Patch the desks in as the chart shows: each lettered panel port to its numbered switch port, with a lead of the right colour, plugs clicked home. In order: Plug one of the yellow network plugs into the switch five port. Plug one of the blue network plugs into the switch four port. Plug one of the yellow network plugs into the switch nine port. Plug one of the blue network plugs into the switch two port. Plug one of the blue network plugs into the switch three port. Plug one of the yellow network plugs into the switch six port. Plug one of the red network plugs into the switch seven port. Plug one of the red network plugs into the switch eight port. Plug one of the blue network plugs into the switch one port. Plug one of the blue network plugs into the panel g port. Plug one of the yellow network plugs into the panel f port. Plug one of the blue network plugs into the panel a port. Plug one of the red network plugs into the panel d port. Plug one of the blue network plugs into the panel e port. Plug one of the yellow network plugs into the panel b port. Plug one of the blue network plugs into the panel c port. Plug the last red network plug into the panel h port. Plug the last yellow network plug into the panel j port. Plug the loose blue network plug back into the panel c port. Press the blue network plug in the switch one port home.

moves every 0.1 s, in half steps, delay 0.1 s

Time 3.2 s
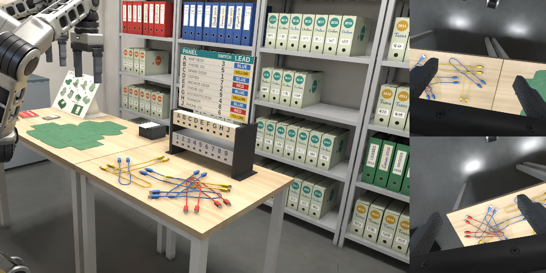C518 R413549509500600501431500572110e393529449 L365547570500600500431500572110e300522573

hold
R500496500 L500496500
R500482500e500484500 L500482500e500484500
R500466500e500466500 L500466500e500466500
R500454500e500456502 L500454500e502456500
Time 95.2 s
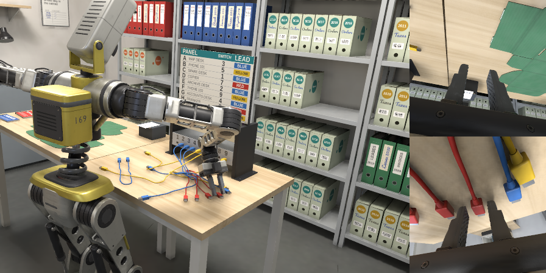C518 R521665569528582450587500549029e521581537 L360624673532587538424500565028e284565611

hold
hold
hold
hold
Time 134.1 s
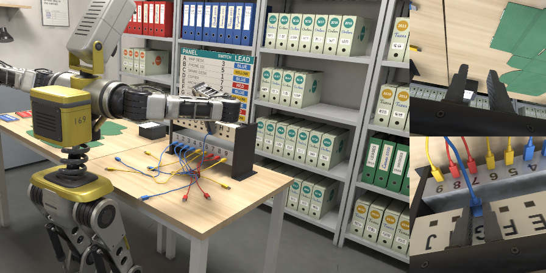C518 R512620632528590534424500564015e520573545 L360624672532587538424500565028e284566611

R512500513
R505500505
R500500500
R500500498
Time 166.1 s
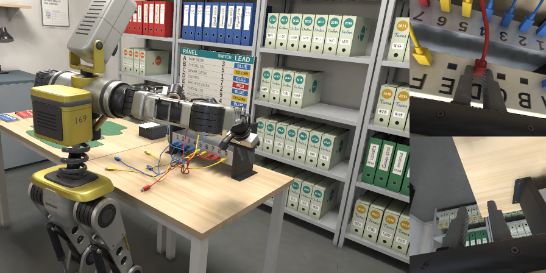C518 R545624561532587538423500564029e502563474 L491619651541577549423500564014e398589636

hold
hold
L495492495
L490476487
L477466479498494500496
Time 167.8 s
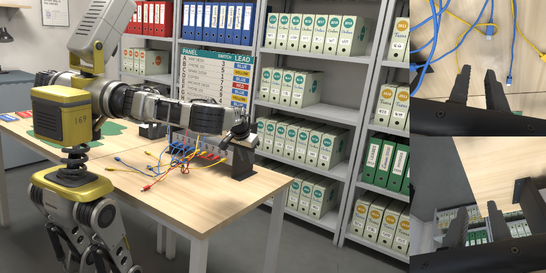C518 R545624561532587538423500564029e502564474 L444632631489597522412501453021e384589645

L490564499496492501500e484514502
L494564503
L497564504
L497560504
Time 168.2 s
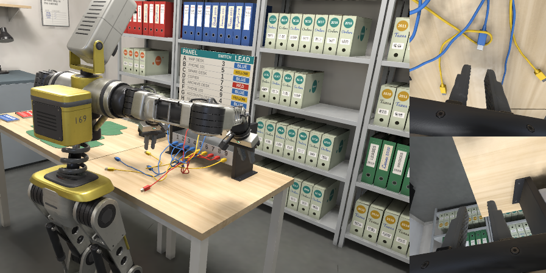C518 R545624561532587538423500564029e502563474 L441645630488598518416500445021e380592646

L499552504500500498500
L498536502
hold
L500502500
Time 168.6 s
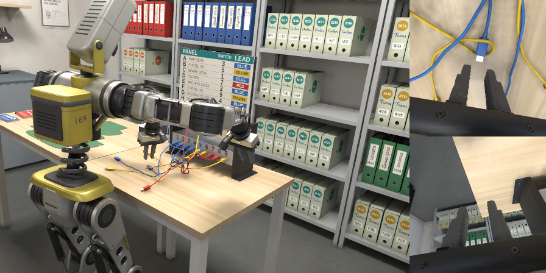C518 R545624561532587538423500564029e502563474 L440656631488598517416500445021e379597644

hold
hold
L498514502
L497530504
L495540505
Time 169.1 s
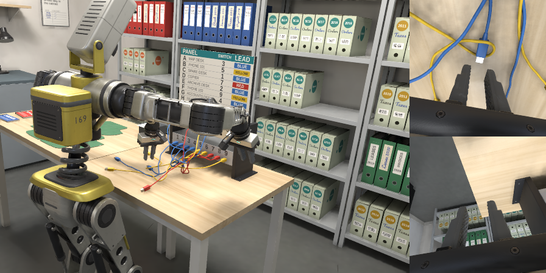C518 R545624561532587538423500564029e502563474 L440657631489598517416500445021e378598644

L495538505
L496532502
L498524502
L500512500
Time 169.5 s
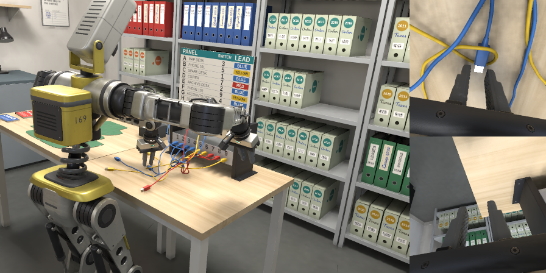C518 R545624561532587538423500564029e502563474 L439665632489598517416500445021e377601643

hold
L500504500500500500478
hold
hold
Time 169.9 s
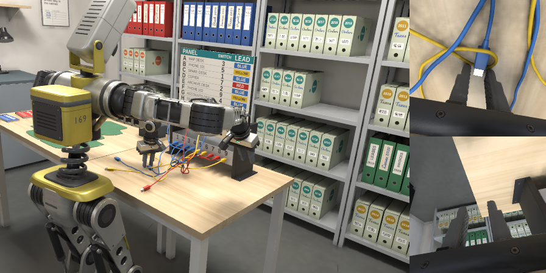C518 R545624561532587538423500564029e502563474 L439666632489598518416500445020e377602643

hold
hold
hold
L490500513500496500500e491492509
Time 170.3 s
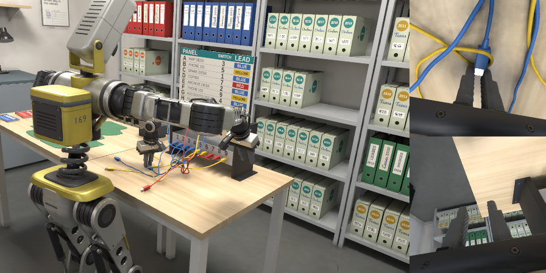C518 R545624561532587538423500564029e502563474 L439666632489598518416500445011e377602643

L479496527500494500500
L469496538500490502500
L463496539500488502500
L457500542500488502500
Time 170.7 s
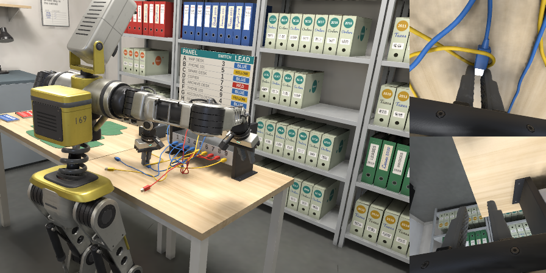C518 R545624561532587538423500564029e502564474 L435666638488598517419500441010e373600645

L457502542500490500500
L463502539500490500500
L472502530500492500511
L482502518
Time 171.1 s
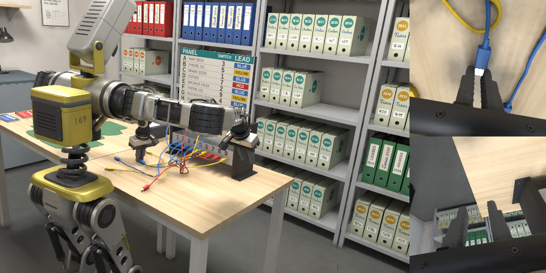C518 R545624561532587538423500564029e502564474 L427666646487598516424500435010e364599648

hold
L500500500
hold
hold
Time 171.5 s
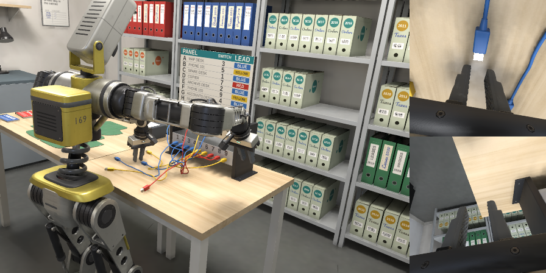C518 R545624561532587538423500564029e502564474 L425666648486598516425500434021e362599648

L500498500500500500506
L502484498e505484505
L504468498e505480507
L505452495
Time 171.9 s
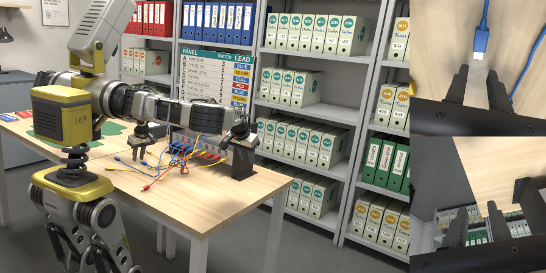C518 R545624561532587538423500564029e502564474 L425664647487598516425500434027e362598649

L505446493
L505448493
L503460496
L502478498
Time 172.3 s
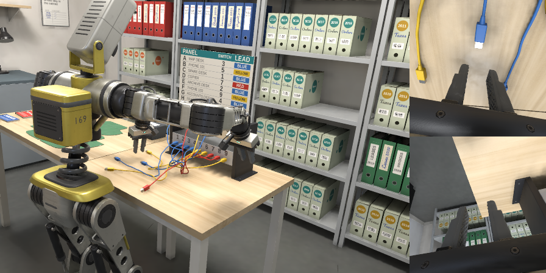C518 R545624561532587538423500564029e502564474 L426653646487598516425500434027e363594650

hold
hold
hold
L502480500
L504456498
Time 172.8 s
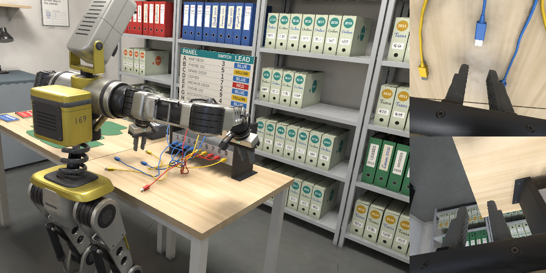C518 R545624561532587538423500564029e502564474 L426651646486598516425500434027e363593650

L503432496
L507420493500498502500e513454510
L520420483509496509500e545434506
L534434469518496518500e582424494
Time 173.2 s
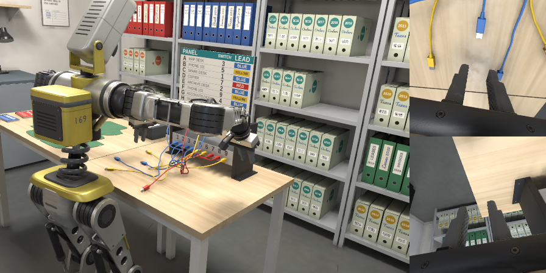C518 R545624561532587538423500564029e502564474 L427639645486598516425500434027e365587652

L551472455528492529500e629430465
L556508450535488536500e651448436
L544536464532490528500e623468434
L524550481520496518500e574488450
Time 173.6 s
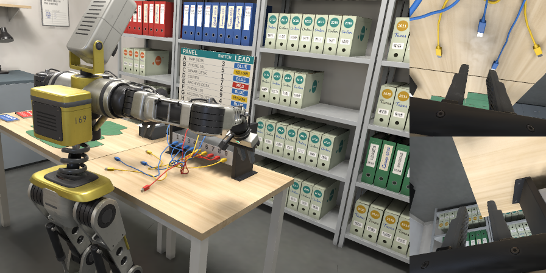C518 R545624561532587538424500564029e502563474 L437632637467589532429499429027e389573645

L504560498509498509500e533510474
L495562505e513524488
L491564509
L491564509
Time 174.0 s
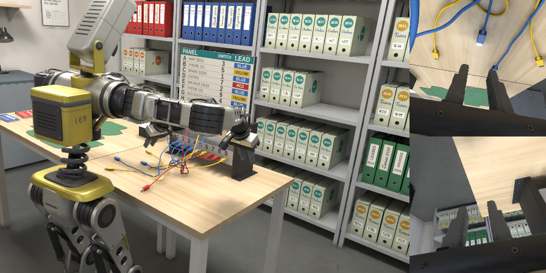C518 R545624561532587538423500564029e502563474 L439643635458582540431500427027e399574638

L491556509
L491546507
L495526505
hold
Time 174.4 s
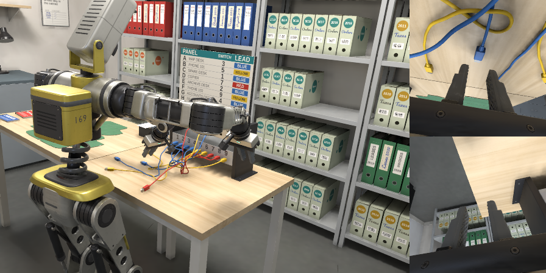C518 R545624561532587538423500564029e502563474 L437655637458582540431500428027e398581638

hold
hold
L495512505
L487524512
L484532514
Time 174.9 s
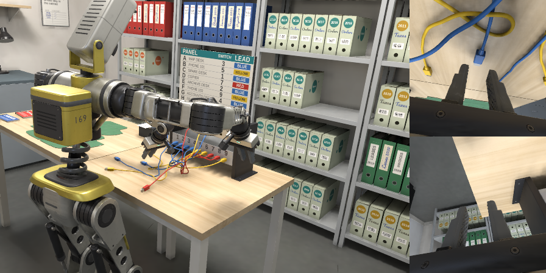C518 R545624561532587538423500564029e502563474 L437657638459582540431500428027e398582638

L486532514
L489530509
L493522505
L498512502e506502497
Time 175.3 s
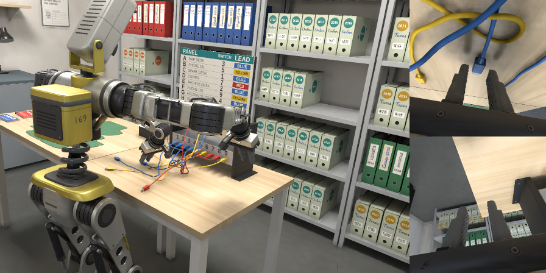C518 R545624561532587538423500564029e502563474 L434664640458582539431500428027e396585639

L500504500500498500472
hold
hold
hold
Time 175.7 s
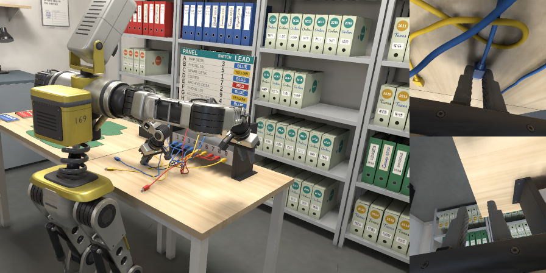C518 R545624561532587538423500564029e502563474 L434665640458582539432500427014e396586638

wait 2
L500496498
L505484495
L511466491
L514444486
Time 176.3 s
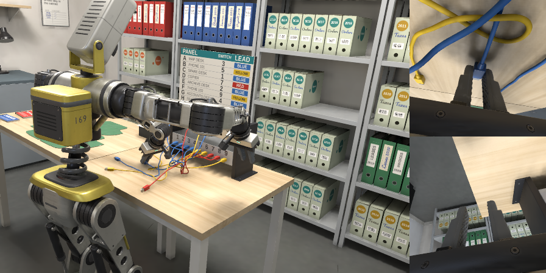C518 R545624561532587538423500564029e502563474 L434663640458582539432500427014e397585638

L514428486
L514420486
L514416486e508450501
L514416486e508442499
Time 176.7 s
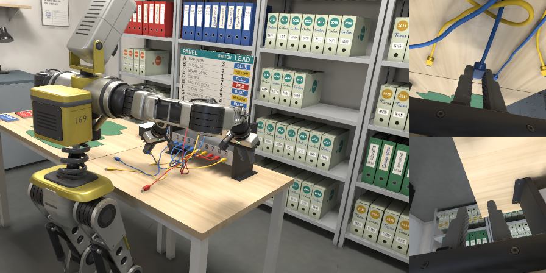C518 R545624561532587538423500564029e502563474 L437648637458582539431500427014e397578639

L517416488500502500500e511430493
L523418489500510500500e518414482
L535420489500524500500e519420475
L556432495500548500500
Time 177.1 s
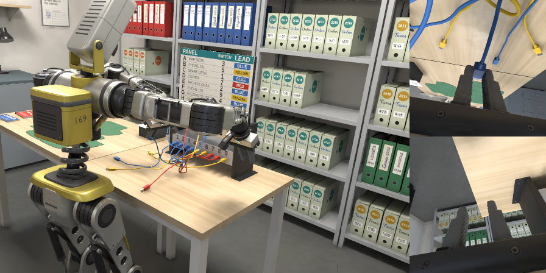C518 R545624561532587538423500564029e502563474 L442630634461582542428500431014e400563638

L576444498500570500500
L585456501500580500500
L588464497500582500500
L588474497500584500500
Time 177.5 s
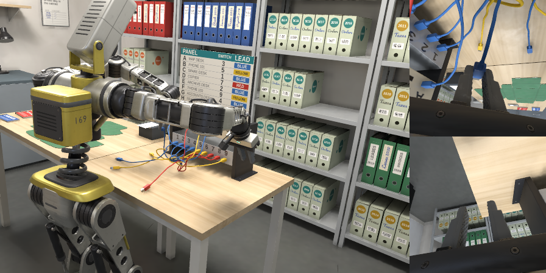C518 R545624561532587538423500564029e502564474 L458619634485582555403500475014e403553633

L588482495500584500500
L586494495500582498500
L584502495500580498500
L577510500500566500500
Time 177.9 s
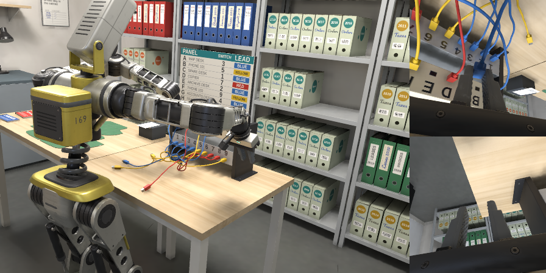C518 R545624561532587538423500564029e502564474 L476616633520582554406500535014e403552633

L566512512500550500500e501516504
L553512521500532498500e506514499
L540512527500516498500
L530512528500506500500
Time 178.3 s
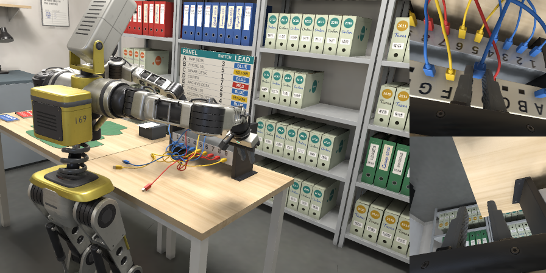C518 R545624561532587538423500564029e502563474 L489618636536582545422500563014e403555633

L525510525
L514506516
L505502505500500498500
hold
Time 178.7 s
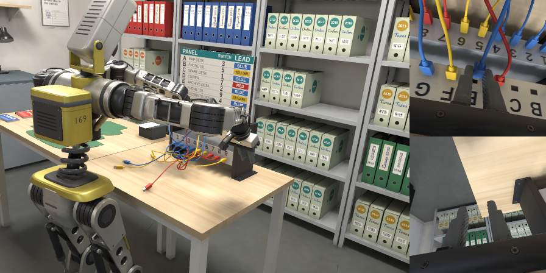C518 R545624561532587538423500564029e502563474 L494620640536582544423499564014e405559632

hold
hold
hold
hold
